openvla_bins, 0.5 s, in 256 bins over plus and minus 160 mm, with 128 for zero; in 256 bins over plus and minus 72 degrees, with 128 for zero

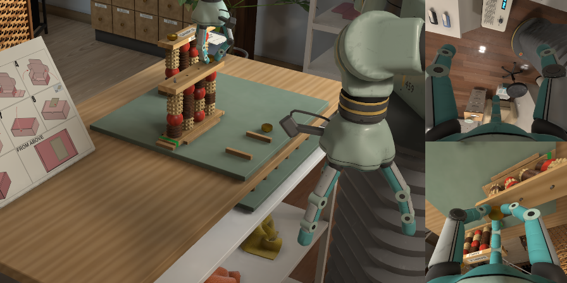R -9 -218 1730, -3 88 48, -100 0 -6, 21, tips 0 -19 145, 16 9 146, -16 10 145. L 181 97 917, -3 88 48, -19 -47 86, 142, tips 0 82 147, 71 -41 147, -71 -41 147. Base. Camera 826, 3 -88 -48

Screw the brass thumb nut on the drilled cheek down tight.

128 127 128 129 80 102 48 128 114 134 146 138 138 112 139 136 128 128 128 128 128 128 255 128 128 128 128 128 128 128 128 128 128 128 128
